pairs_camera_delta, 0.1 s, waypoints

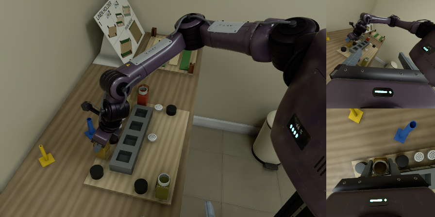R -218 122 892, -38 59 71, 30 -66 70, 44. L 20 187 435, 1 -57 82, 92 -31 -22, 110. Camera 805, 7 -71 -70

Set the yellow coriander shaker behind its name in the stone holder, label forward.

R: position x=+0 y=-1 z=+0 rotation rx=+0.0 ry=-0.3 rz=-0.3 grip=-35 | L: position x=+0 y=+0 z=+0
